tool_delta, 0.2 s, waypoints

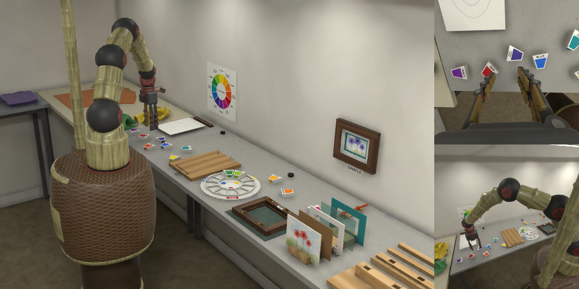R -340 925 2490, 0 100 0, 61 0 -79, 56. Base. Camera 1846, 0 38 92, 100 0 0

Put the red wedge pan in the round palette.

R496456515501501454500 B500500500
